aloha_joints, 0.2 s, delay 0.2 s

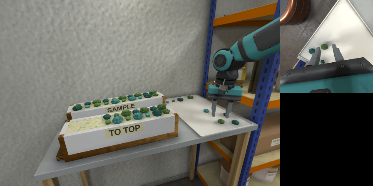R joints -8 0 119 0 60 43, 608 76 46, 0 0 -100, 58 81 0, 39. Camera 184 507 334, 92 -20 -33, -23 -97 -5
[-0.137, 0.008, 2.076, 0.005, 1.056, 0.754, 0.35]

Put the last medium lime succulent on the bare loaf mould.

[-0.117, 0.009, 2.086, 0.006, 1.045, 0.727, 0.35]
